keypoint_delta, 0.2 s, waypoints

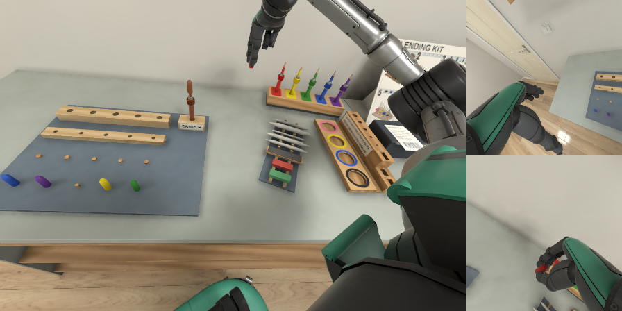R 80 212 551, -4 100 -1, 2 1 100, 5, tips 15 36 124, 24 56 126, 6 56 126, -10 43 56, -22 42 51. L -453 -75 98, 0 100 0, 76 0 -65, 96, tips 15 12 123, 21 -106 124, 4 -106 125, -13 -107 122, -28 -104 102. Base. Head -32 39. Camera 1214, 9 76 65, 99 -11 0

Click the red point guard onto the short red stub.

R543498536499501508501501498t501511496i499494498m499495498r500500500l501500501 L500500500 B500500500 E500500
